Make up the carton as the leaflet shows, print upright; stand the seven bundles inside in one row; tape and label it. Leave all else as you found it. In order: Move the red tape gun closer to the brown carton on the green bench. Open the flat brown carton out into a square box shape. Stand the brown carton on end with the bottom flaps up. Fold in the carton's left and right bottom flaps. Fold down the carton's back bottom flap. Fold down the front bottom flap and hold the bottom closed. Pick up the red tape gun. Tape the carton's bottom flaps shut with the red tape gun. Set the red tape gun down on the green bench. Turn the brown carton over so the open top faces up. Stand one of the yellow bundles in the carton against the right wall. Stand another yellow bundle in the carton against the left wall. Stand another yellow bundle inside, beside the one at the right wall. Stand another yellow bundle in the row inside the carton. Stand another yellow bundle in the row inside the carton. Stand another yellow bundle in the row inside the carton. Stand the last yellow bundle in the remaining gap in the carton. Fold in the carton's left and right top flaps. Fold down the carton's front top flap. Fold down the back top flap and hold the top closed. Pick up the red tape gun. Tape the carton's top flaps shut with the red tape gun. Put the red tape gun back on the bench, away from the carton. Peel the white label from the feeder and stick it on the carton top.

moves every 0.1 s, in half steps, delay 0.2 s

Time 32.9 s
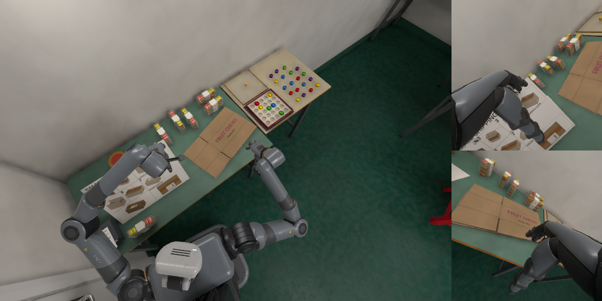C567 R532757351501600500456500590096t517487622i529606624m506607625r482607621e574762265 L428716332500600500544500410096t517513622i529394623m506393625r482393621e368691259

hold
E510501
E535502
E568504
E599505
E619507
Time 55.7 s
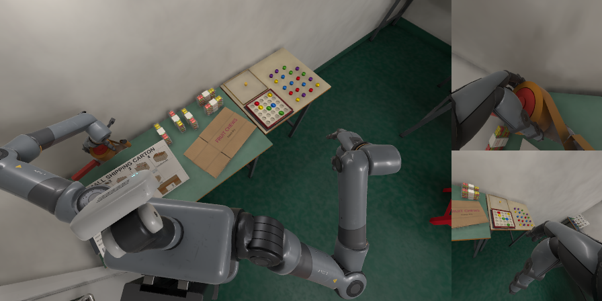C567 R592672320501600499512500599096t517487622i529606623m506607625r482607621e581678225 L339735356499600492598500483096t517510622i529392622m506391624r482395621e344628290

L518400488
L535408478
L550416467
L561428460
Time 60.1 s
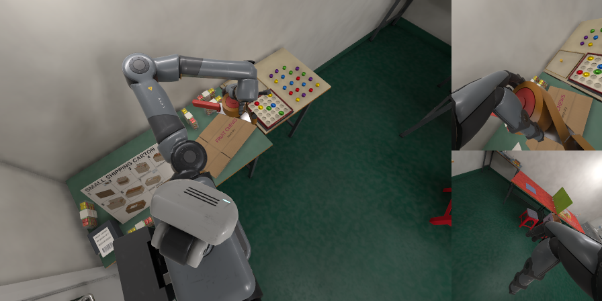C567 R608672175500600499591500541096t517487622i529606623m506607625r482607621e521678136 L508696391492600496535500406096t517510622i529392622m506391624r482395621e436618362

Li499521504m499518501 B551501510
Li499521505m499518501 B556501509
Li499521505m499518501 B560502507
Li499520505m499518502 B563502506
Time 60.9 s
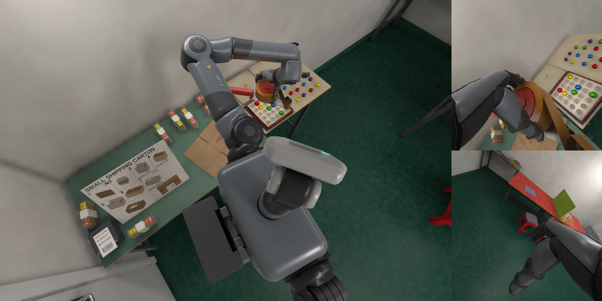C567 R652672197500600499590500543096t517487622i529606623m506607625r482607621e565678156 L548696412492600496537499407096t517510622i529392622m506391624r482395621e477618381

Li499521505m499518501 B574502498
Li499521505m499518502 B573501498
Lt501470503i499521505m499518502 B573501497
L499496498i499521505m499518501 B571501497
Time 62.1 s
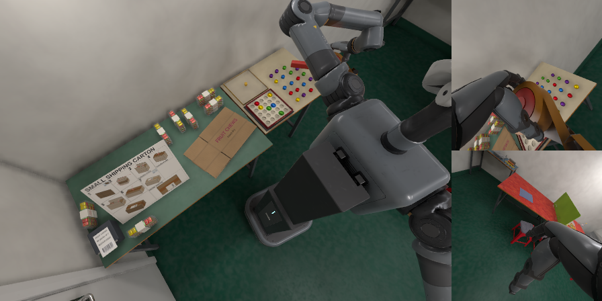C567 R735673238500600499590501543096t517487622i529606623m506607625r482607621e648678196 L629696451492600496537499407096t517510622i529392622m506391624r482395621e558618420

Li499522505m499518502 B541500499
Li499522505m499518501 B535500499
Li499522505m499518501 B530500499
Li500522505m499518501 B523500499
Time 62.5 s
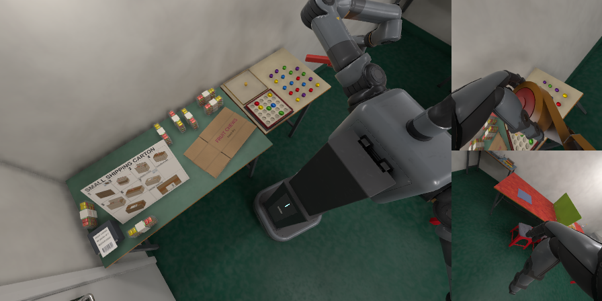C567 R753673246500600499590501543096t517487622i529606623m506607625r482607621e666678204 L648696460492600496537499407096t517510622i529392622m506391624r482395621e576618429

Li500522505m499518502 B517500499
Li500522505m499518502 B511500500
Li500522505m499518501
Lt501471503i500522505m499518501 B501500504
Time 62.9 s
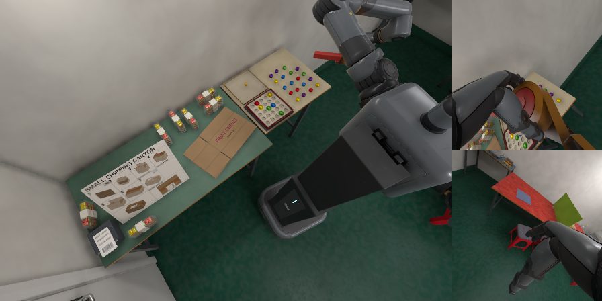C567 R762673250500600499590501543096t517487622i529606623m506607625r482607621e675678209 L658696465492600496537499407096t517510622i529392622m506391624r482395621e586618434

Li500522505m499518501 B500500509
Li500522505m499518502 B500500515
Li500522505m499518502 B500500521
Li500522505m498518501 B500500527
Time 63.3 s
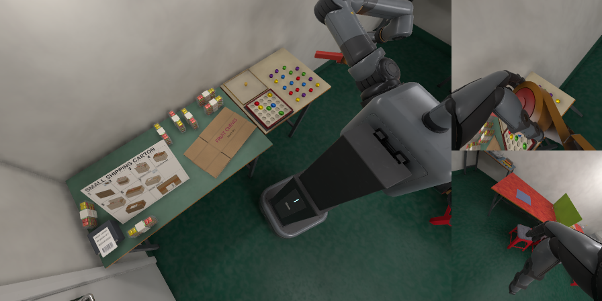C567 R763672251500600499590500543096t517487622i529606623m506607625r482607621e677678210 L658696465492600496537500407096t517510622i529392622m506391624r482395621e587618434

R501500502 L498498501i500522505m498518501 B500500532
L497496499500498500500i500522505m498519501 B500500536
L497496499i500522505m498518502 B500500540
Li500522505m498518502e496508501 B500500544
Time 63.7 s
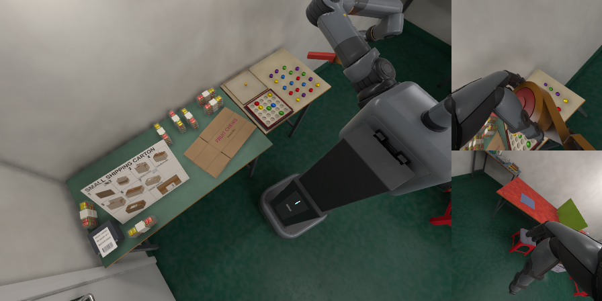C567 R767672260500600499587500549096t517487622i529606623m506607625r482607621e685678214 L649696467492600496543500410096t517510622i529392622m506391624r482395621e578618431

R500500500 Li500522505m498518501 B500500549
Li500522505m498519501 B500500554
L498498498i500522505m498519501 B499500558
R500500500 Li500522505m498519502 B499500562
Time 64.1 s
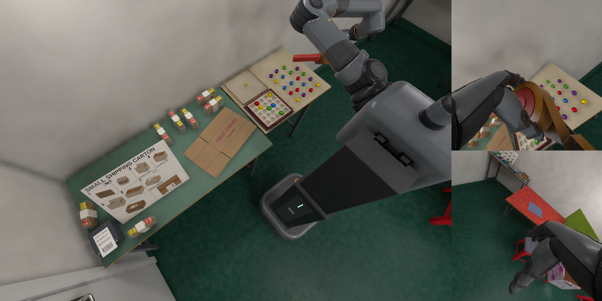C567 R774672281500600499579500561096t517487622i529606623m506607625r482607621e698678223 L627696469493600495556500417096t517510622i529392622m506391624r482395621e563619424

Li500522505m498519502 B500500567
L498496498i500522505m498519501 B500500571
Li500522505m498519501 B500500573
R500500500 L500498500i500522505m498519501 B500500576
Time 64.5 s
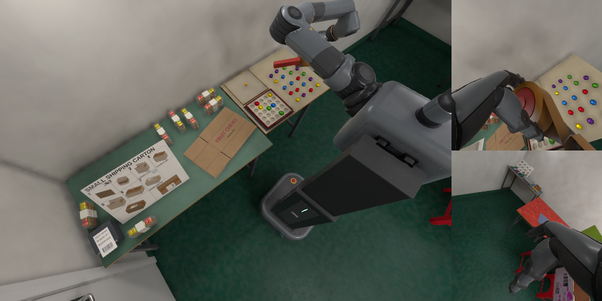C567 R778672309501600499567500574096t517487622i529606623m506607625r482607621e714678237 L598696466494600493571500429096t517510622i529392622m506391625r482395621e544619410

R500500500 Li500522505m498519502 B500500579
Li500522505m498519502 B500500581
Li500522505m498519501 B500500583
L499496498i500522505m498519501 B500500585
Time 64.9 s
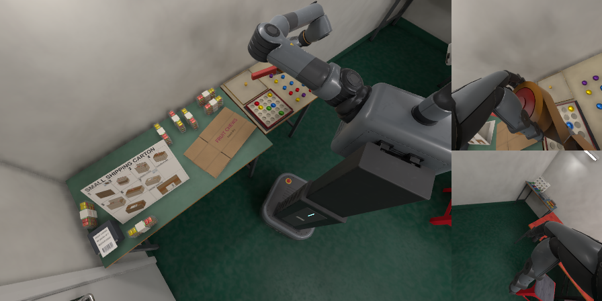C567 R776672344501600499548500588096t517487622i529606623m506607625r482607621e730678259 L565696456496600492585499447096t517510622i529392622m506391625r482395621e525619389

Li500522505m498519501 B500500586
Li500522505m498519501 B500500587
Li500522505m498519502 B500500587
Li500522505m498519502 B500500587
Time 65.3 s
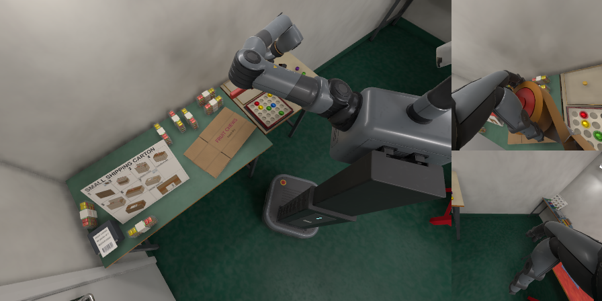C567 R764672381501600499525500597096t517487622i529606623m506607625r482607621e741678287 L532696436498600491595499470096t517510622i529392622m506391625r482395621e510619361

Li500522505m498519501 B499501586
Li500522505m498519501 B499501586
Li500522505m498519501 B500501586
Li500522505m498519501 B500501584
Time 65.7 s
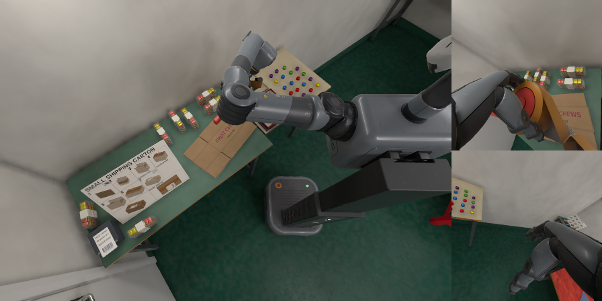C567 R743672414501600500499500600096t517487622i529606623m506607625r482607621e745678318 L505696408500600491600499495096t517510622i529392622m506391625r482395621e503619330

Li500522505m498519502 B500501581
Li500522505m498519502 B500501579
Li500522505m498519501 B500501577
Li500523505m498519501 B499501574
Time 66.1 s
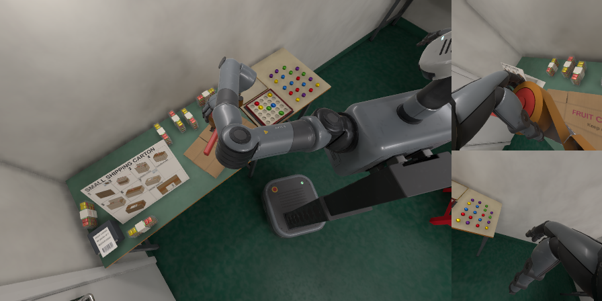C567 R715672440501600500474500597096t517487622i529606623m506607625r482607621e741678348 L486696374502600492598499521096t517510622i529392622m506391625r482395621e504619298

Li500523505m498519501 B499501571
L502496499i500523505m498519502 B500501566
L503496501i500522505m498519502 B500501563
R502500501 Li500522505m498519502 B500501559
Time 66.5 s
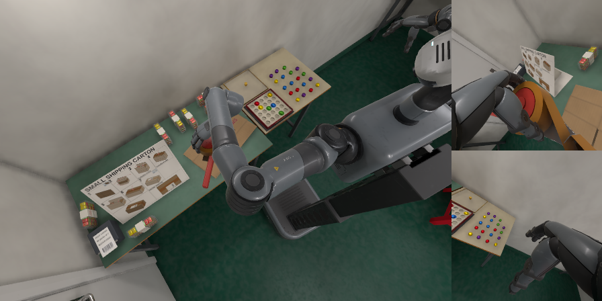C567 R685672457501600500453500588096t517487622i529606623m506607625r482607621e731678372 L476696342504600492591499542096t517510622i529392622m506391625r482395621e511619271

Li500522505m498519501 B499501555
Li500522505m498519501 B499501550
Li500522505m498519501 B499501545
R504500498 L502496500i500522505m498519501 B500501541
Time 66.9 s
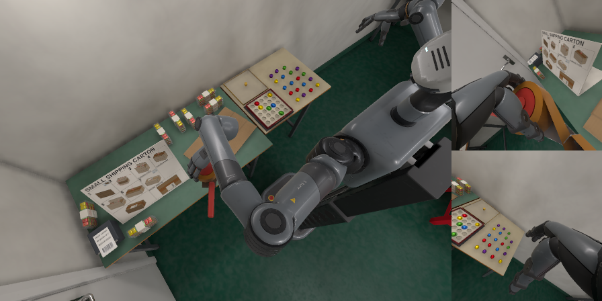C567 R659672465501600500438500578096t517487622i529606623m506607625r482607621e719678391 L474696314506600493582499558096t517510622i529392622m506391625r482395621e521619251

Li500523505m498519501 B500501536
Li500523505m498519501 B500501530
R502500502 L500498504t500471503i500523505m498519502 B499501524
Li500522505m498519502 B499501519
